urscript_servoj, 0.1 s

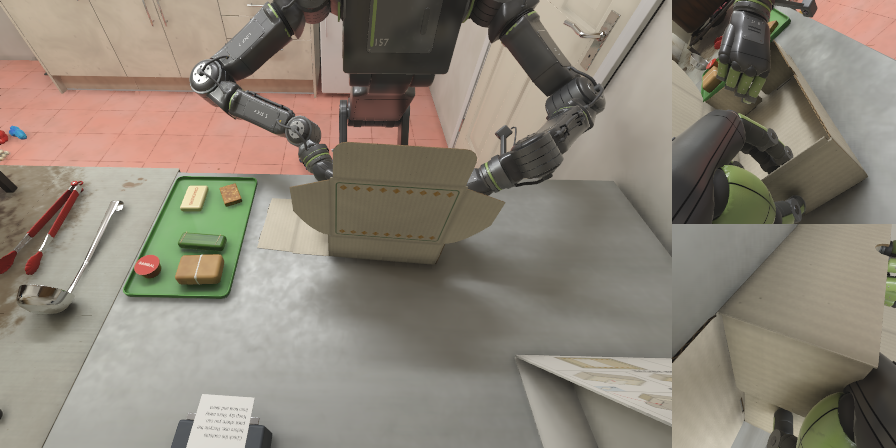R joints 36 54 -62 119 11 -34 -23, 511 -158 39, 85 -16 -49, 15 99 -7, 0, tips 17 37 106, 20 50 108, 7 46 61, -10 43 56, -22 42 51. L joints 59 33 -60 86 99 -70 -56, 478 63 53, 0 -13 -99, 9 99 -13, 17, tips 15 -31 124, 24 -64 126, 6 -63 125, -10 -40 64, -21 -39 59. Torso joints 379. Base. Camera 952 -154 588, -63 0 -77, -1 100 1
servoj([0.6277, 0.9470, -1.0872, 2.0684, 0.1841, -0.5997, -0.3944]) # right
rq_move(255) # right
set_thumb([0.017, 0.037, 0.106]) # right
set_index([0.020, 0.050, 0.108]) # right
set_middle([0.007, 0.046, 0.061]) # right
set_ring([-0.010, 0.043, 0.056]) # right
set_little([-0.022, 0.042, 0.051]) # right
servoj([1.0224, 0.5803, -1.0559, 1.4933, 1.7197, -1.2263, -0.9730]) # left
rq_move(209) # left
set_thumb([0.015, -0.031, 0.124]) # left
set_index([0.024, -0.064, 0.126]) # left
set_middle([0.006, -0.063, 0.125]) # left
set_ring([-0.010, -0.040, 0.064]) # left
set_little([-0.021, -0.039, 0.059]) # left
set_torso([0.379])
set_base([0.000, 0.000, 0.0000])

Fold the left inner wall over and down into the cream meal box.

servoj([0.6269, 0.9446, -1.0885, 2.0596, 0.1829, -0.5958, -0.3953]) # right
rq_move(254) # right
set_thumb([0.019, 0.052, 0.097]) # right
set_index([0.022, 0.036, 0.097]) # right
set_middle([0.006, 0.044, 0.063]) # right
set_ring([-0.011, 0.043, 0.056]) # right
servoj([1.0225, 0.5789, -1.0572, 1.4894, 1.7181, -1.2276, -0.9743]) # left
rq_move(207) # left
set_index([0.024, -0.063, 0.126]) # left
set_ring([-0.010, -0.040, 0.066]) # left
set_base([0.000, 0.000, 0.0001])
